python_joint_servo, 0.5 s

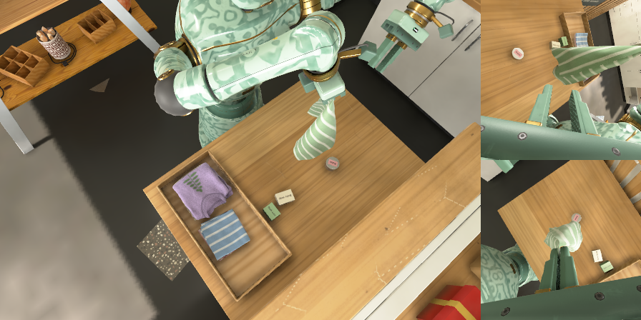R joints 145 18 -85 76 -88 112 -45, 500 -9 443, 8 37 -93, 97 -24 -1, 2. L joints 141 65 -91 107 -71 88 0, 482 198 387, 18 -69 -71, -45 -69 56, 26. Torso joints 178. Base. Camera 712 -375 1011, -30 18 -94, 53 85 -1
right.servo_j([2.537, 0.320, -1.489, 1.329, -1.539, 1.951, -0.785])
right.gripper.move(0.002)
left.servo_j([2.466, 1.135, -1.582, 1.872, -1.236, 1.535, 0.006])
left.gripper.move(0.026)
torso.move(0.178)
base.move(0.000, 0.000, 0.000)

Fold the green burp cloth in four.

right.servo_j([2.572, 0.267, -1.523, 1.252, -1.549, 2.010, -0.839])
right.gripper.move(0.000)
left.servo_j([2.348, 1.315, -1.537, 2.003, -1.156, 1.365, -0.297])
